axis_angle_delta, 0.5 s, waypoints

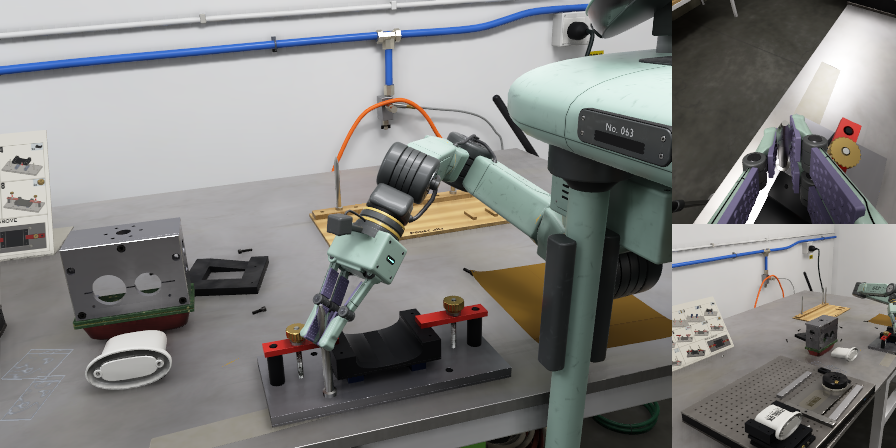R 211 428 113, -35 62 -70, 87 49 0, 11. Base. Camera -461 563 516, 91 -22 -35, -25 -97 -6

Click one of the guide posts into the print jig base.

position: 0.1 0.1 0.4; rotation: 0.31 -0.90 -0.30 0.2; gripper: 0.0
base: 0.0 0.0 0.0
